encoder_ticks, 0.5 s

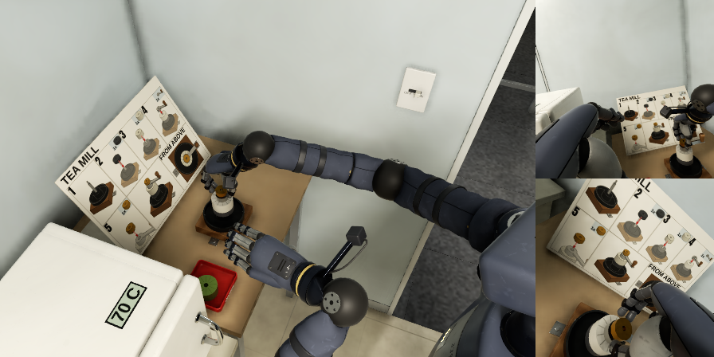R joints 64 23 -49 67 40 -72 25, 727 -183 141, 0 0 -100, 100 9 0, 33, tips 16 24 123, 23 72 125, 6 72 125, -10 40 65, -22 39 59. L joints 51 11 -49 136 -1 -108 77, 481 -7 333, 52 -42 -74, -85 -26 -45, 96, tips 15 12 123, 21 -106 124, 4 -106 125, -13 -107 122, -28 -104 102. Torso joints 692. Camera 211 401 1109, 35 -54 -77, -84 -54 0
2773,2313,1496,2806,2499,1234,2333,33,16,24,123,23,72,125,6,72,125,-10,40,65,-22,39,59,2633,2168,1485,3599,2031,822,2923,96,15,12,123,21,-106,124,4,-106,125,-13,-107,122,-28,-104,102,692

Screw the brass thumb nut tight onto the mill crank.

2780,2326,1517,2758,2648,1282,2065,37,15,21,124,23,73,126,6,73,126,-10,40,66,-21,40,59,2633,2168,1485,3599,2031,821,2923,96,15,12,123,21,-106,124,4,-106,125,-13,-107,122,-28,-104,102,692
